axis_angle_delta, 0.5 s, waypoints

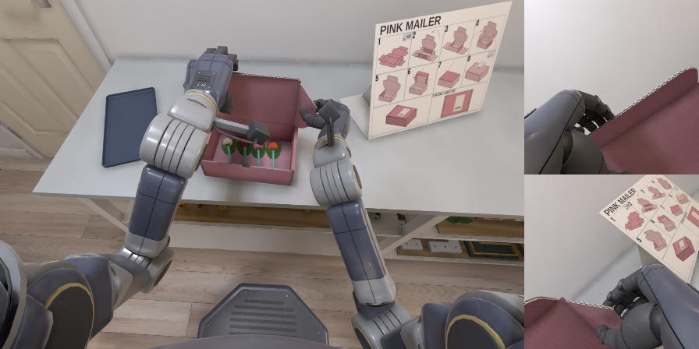R 531 -85 174, 77 52 -37, 57 -82 5, 17, tips 15 30 124, 21 62 126, 4 62 126, -13 63 122, -27 66 110. L 512 91 242, 67 -6 -74, -74 6 -67, 66, tips 15 -7 124, 20 -87 125, 4 -87 125, -13 -88 122, -27 -87 110. Base. Camera 102 4 564, 53 3 -85, 5 -100 0

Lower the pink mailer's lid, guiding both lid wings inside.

right position: 0.0 0.0 0.0; gripper: 0.1; thumb: 0.0 0.9 0.0; index: 0.0 -1.2 -0.1; middle: 0.0 -1.1 -0.1; ring: 0.0 -1.1 0.0; little: 0.0 -1.1 0.0
left position: -0.2 0.0 -0.2; gripper: 6.5; thumb: 0.0 0.0 0.0; index: 0.0 0.0 0.0; middle: 0.0 0.0 0.0; ring: 0.0 0.0 0.0; little: 0.0 -0.2 -0.1
